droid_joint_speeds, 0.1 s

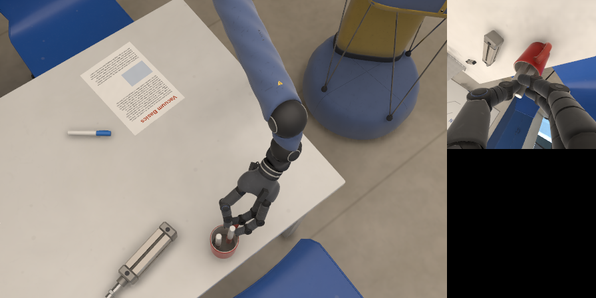R joints 99 53 -100 88 -66 -36 22, 1000 -549 154, 60 -38 -70, 5 90 -44, 1, tips 0 -13 175, 15 2 174, -15 18 179. Torso joints 529. Camera 1332 -573 1421, -39 -2 -92, -13 99 3

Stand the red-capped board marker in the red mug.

[-0.07, 0.01, -0.01, 0.00, 0.08, -0.04, -0.02, 1.00, 0.000, 0.000, 0.000, 0.000, 0.000, 0.000, 0.000, 0.000, 0.000, 0.000]
